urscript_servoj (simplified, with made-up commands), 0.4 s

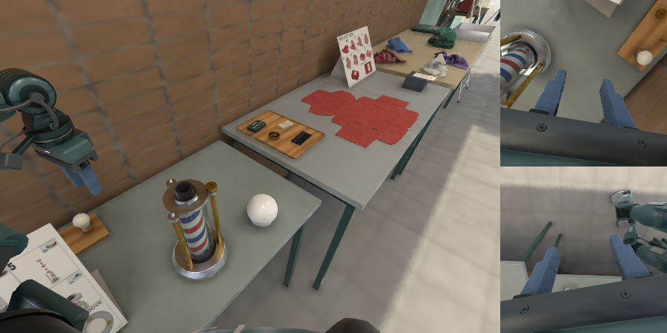R joints -1 140 5 124 -44 67 122, 330 -310 431, 0 0 -100, -100 9 0, 64. L joints 84 101 -85 114 -89 89 9, 306 491 302, 0 -1 -100, 5 100 -1, 44. Torso joints 452. Base. Head 22 41. Camera 107 32 667, 70 28 -66, 38 -93 0
right: servoj([-0.0190, 2.4451, 0.0937, 2.1678, -0.7707, 1.1673, 2.1369])
right: rq_move(106)
left: servoj([1.4714, 1.7699, -1.4765, 1.9819, -1.5457, 1.5603, 0.1606])
left: rq_move(152)
set_torso([0.452])
set_base([0.000, 0.000, 0.0000])
set_head([0.3856, 0.7211])

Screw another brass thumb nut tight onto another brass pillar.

right: servoj([-0.0236, 2.4446, 0.0915, 2.1708, -0.7750, 1.1606, 2.1392])
left: servoj([1.4201, 1.8573, -1.6549, 1.8528, -1.5900, 1.3416, 0.7764])
set_torso([0.453])
set_base([0.000, 0.000, 0.0001])
